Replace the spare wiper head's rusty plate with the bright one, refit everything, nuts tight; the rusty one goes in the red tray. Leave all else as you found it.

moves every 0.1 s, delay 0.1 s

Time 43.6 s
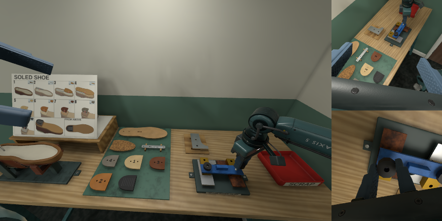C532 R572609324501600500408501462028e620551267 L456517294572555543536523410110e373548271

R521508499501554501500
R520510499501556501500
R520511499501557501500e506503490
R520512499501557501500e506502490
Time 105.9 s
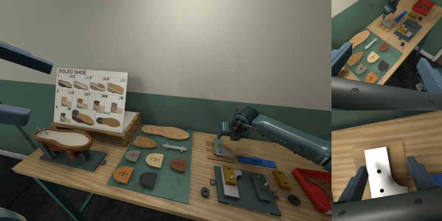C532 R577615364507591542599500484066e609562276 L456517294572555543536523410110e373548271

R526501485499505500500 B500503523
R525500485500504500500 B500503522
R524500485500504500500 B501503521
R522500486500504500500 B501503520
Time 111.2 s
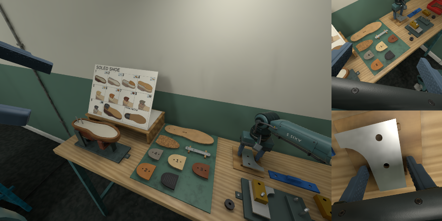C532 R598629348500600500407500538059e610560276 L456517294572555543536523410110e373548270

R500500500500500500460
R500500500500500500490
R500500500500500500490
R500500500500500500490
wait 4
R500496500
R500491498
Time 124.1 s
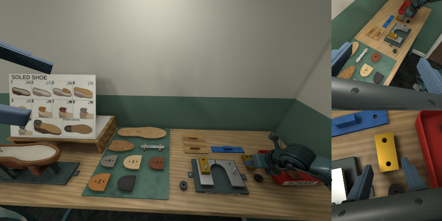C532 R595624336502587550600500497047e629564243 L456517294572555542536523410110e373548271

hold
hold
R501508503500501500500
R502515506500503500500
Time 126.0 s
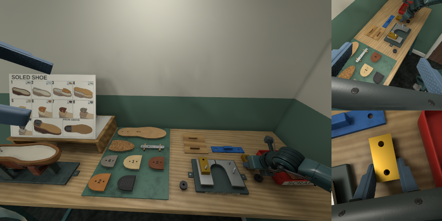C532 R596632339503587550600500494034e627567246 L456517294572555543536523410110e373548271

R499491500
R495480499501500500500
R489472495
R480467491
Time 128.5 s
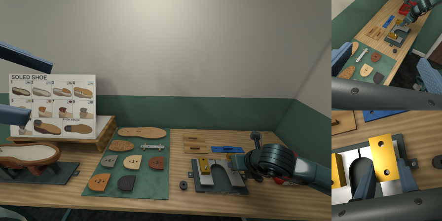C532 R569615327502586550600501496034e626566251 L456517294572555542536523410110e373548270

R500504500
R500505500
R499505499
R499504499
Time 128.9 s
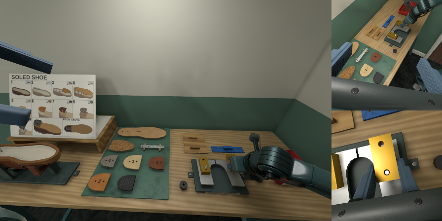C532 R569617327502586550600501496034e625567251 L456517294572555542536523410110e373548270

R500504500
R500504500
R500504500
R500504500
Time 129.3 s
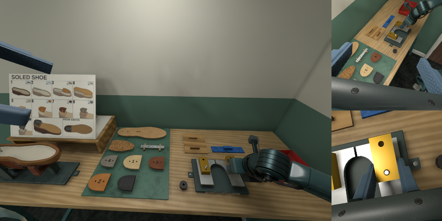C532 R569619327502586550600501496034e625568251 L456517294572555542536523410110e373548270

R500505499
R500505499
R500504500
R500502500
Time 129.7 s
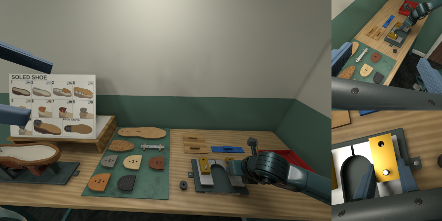C532 R569622327502586550600501496034e625569250 L456517294572555542536523410110e373548270

hold
hold
R500500500500500499514
hold
hold
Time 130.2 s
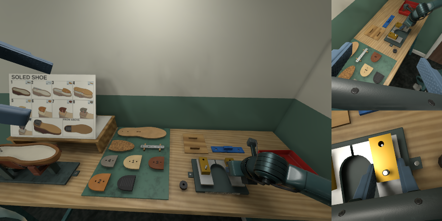C532 R569622327502586550600500496036e625569251 L456517294572555543536523410110e373548270

hold
hold
hold
R500492500
R500483501500500500510
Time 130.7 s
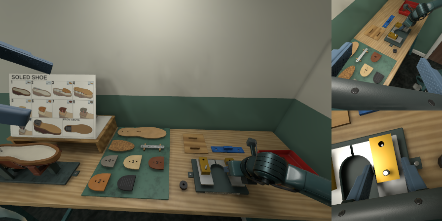C532 R569622327502586550600500496048e625569251 L456517294572555542536523410110e373548271

R503479507
R506481514
R510488527e498492511
R514497537501499500500e494495515
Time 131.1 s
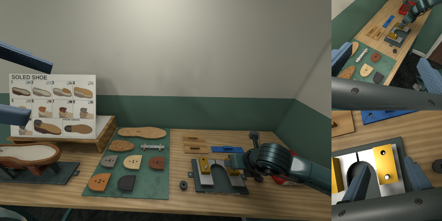C532 R570615330502586550600500496058e625566252 L456517294572555543536523410110e373548271

R515506542
R514511541501500500500
R513515538502500500500
R511518534
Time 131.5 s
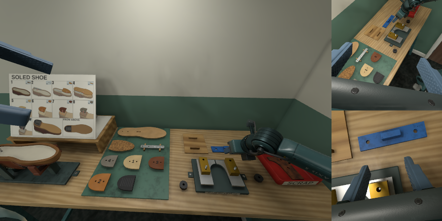C532 R576616347502586551600500497058e621566260 L456517294572555543536523410110e373548270

R507517525
R503514515
R501509507
R501504503
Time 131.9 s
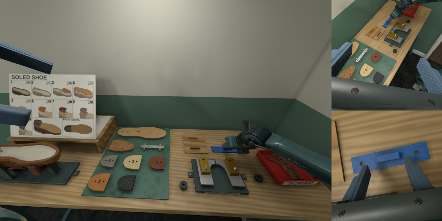C532 R579623358502585552600500497058e616569265 L456517294572555543536523410110e373548270

R500501501
hold
hold
R500507504
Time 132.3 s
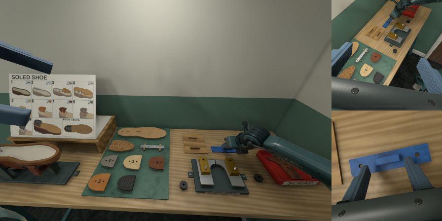C532 R580624359502585552600500497058e616570265 L456517294572555543536523410110e373548270

R501513508
R501513508
R501510506
R500507504
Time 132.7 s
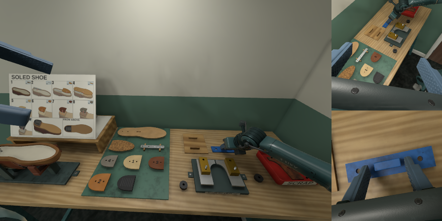C532 R580629362502585552600500496058e614571267 L456517294572555542536523410110e373548270

hold
R501501501
R500500500500500500460
R500500500500500500460
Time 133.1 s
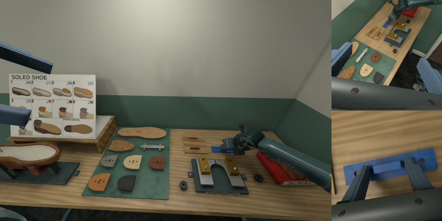C532 R580630362502585552600500496058e613572267 L456517294572555543536523410110e373548271

R500500500501500500460
R500500500500500500460
R500500500500500500490
R500500500500500500490
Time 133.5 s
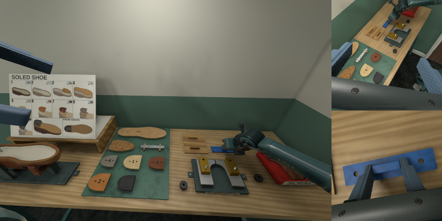C532 R580630362502585553600500496043e613572267 L456517294572555543536523410110e373548271

R500500500500500500490
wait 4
R500496500
R499491499
R495480494
R490473486
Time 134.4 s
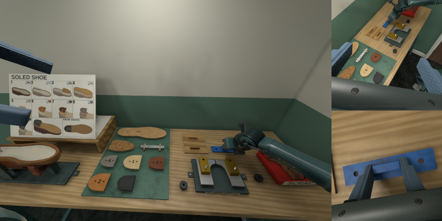C532 R580629362502585552600500497043e613572267 L456517294572555542536523410110e373548270

R484469477
R479471470e512488491
R477474466
R476477464
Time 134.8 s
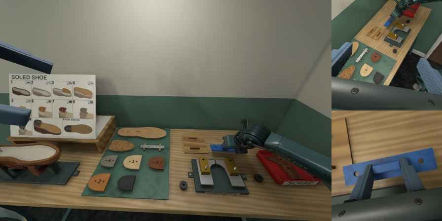C532 R573617353502585553600500497043e617568264 L456517294572555542536523410110e373548270

R474480463
R473483463
R474488463500501501500
R476494465
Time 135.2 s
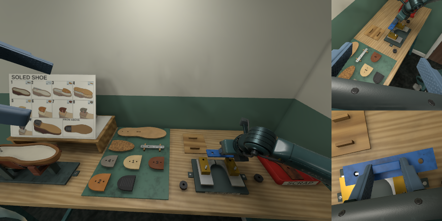C532 R563608337502585553600500497043e620566261 L456517294572555542536523410110e373548271

R483502474500500500500
R489507485
R495507493
R497503497
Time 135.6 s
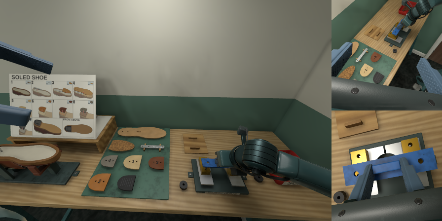C532 R556608326502585553600500496043e620568261 L456517294572555542536523410110e373548271

hold
hold
hold
R500500500
R500502500501500500500
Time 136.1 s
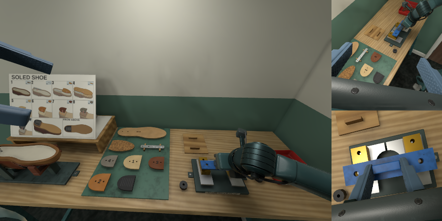C532 R555609325502585553600500496043e619569261 L456517294572555542536523410110e373548270

R500503500
R500504500
R500504499
R500504499
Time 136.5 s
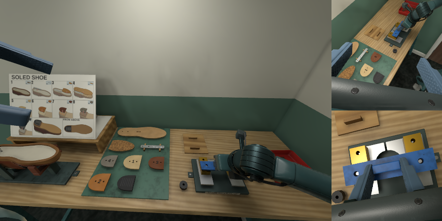C532 R555611326502585553600500496043e619569260 L456517294572555542536523410110e373548270

R500504500
R500504500
R500504500
R500504500
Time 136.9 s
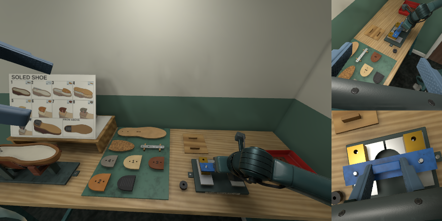C532 R555613326502585553600500496043e619570260 L456517294572555542536523410110e373548270

R500504499
R500504499
Re501498500
R500501500
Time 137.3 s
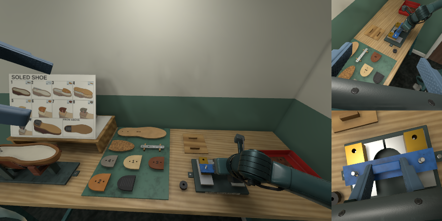C532 R555615326502585553600500496043e619571259 L456517294572555542536523410110e373548271

hold
hold
R500499500500500500500
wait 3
R500500500500500500514
hold
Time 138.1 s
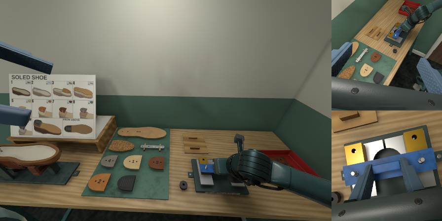C532 R555615326502585553600500496043e619571260 L456517294572555542536523410110e373548271

hold
hold
hold
hold
R500494500500500501500
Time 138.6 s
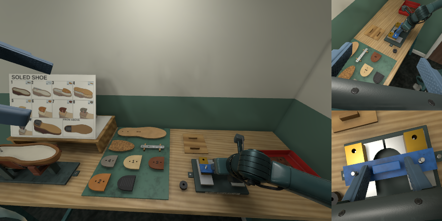C532 R555615326502585553600500496057e619571260 L456517294572555543536523410110e373548271

R499488500500498500487
R495485498498489494500
R489486497495479487500
R481491496492467481500
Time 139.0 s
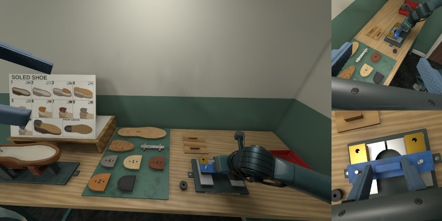C532 R554611325501585552600497503044e619568261 L456517294572555543536523410110e373548271

R477497495490457477500
R476502493490452476500
R477504493490451478500
R477505494490451480500
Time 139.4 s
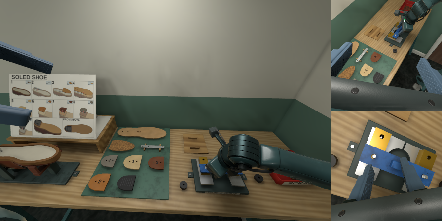C532 R545609323501591542576472559044e614562271 L456517294572555543536523410110e373548271

R477507494490450481500e482483522
R476508494490448483500
R477508494490448485500
R478510494490448487500
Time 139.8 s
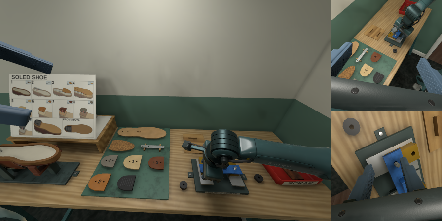C532 R535612320500596528507472596044e606555280 L456517294572555543536523410110e373548271

R479511494490448489500
R479512494490446491500
R480512494491446492500
R481514494491447494500
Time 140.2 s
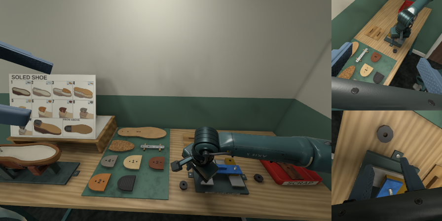C532 R526617318500599513433490574044e597553287 L456517294572555543536523410110e373548271

R483515495491451496500
R488516496494465498500
R492514497497480500500
R496509499499490500500
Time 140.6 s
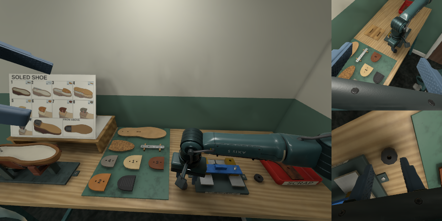C532 R519623315500600502401500516044e589554291 L456517294572555543536523410110e373548270

R499504500499496500500
R500502500
hold
hold
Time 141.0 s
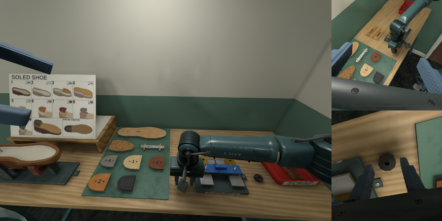C532 R518626315500600500400500507044e588555291 L456517294572555543536523410110e373548271

R500506500
R499512500
R499514500
R500511501
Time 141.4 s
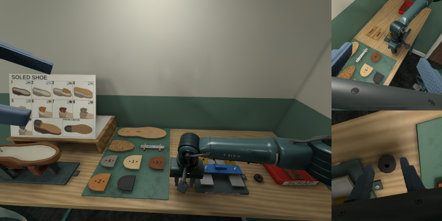C532 R518628315500600500400500507044e588557291 L456517294572555543536523410110e373548271

R500507501
R500504500
hold
hold
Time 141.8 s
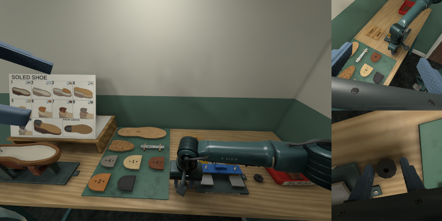C532 R518632315500600500400500507044e587558291 L456517294572555542536523410110e373548271

R500500500501500500460
R500500500501500500460
R500500500500500500460
R500499500500500500465
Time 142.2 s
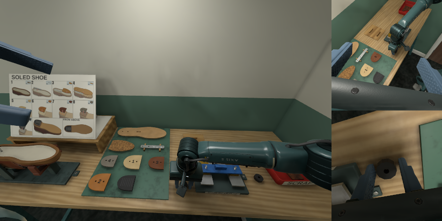C532 R518632315500600501400499507035e587558291 L456517294572555543536523410110e373548271

hold
R500500500
hold
hold
R500496500
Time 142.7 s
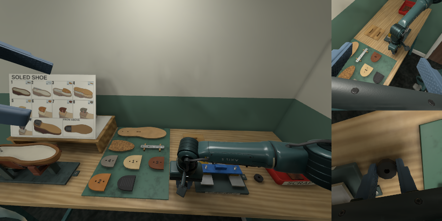C532 R518632315500600501400500507030e587558291 L456517294572555543536523410110e373548271

R501491500499499500500
R504481502499492500500
R509474504500484499500
R517469507500476499500
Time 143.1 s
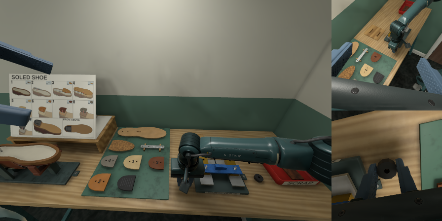C532 R519626316499600500400499499030e588556291 L456517294572555543536523410110e373548271

R524467510499470499500
R529469513499467499500
R532473514500466499500
R532481514500469500500
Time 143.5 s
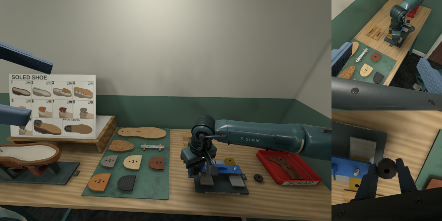C532 R530613320500600500410500456030e595547289 L456517294572555542536523410110e373548271

R529489512499474499500
R520499508499483499500
R510506505500492500500
R504508502500497500500
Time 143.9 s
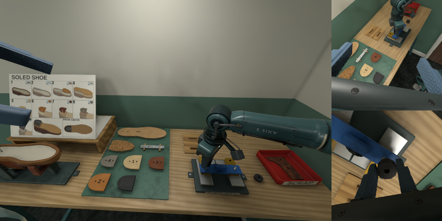C532 R540609325500600499429499430030e602544285 L456517294572555542536523410110e373548271

R502504501
hold
hold
R500501500501500500500
R500503500501499500500
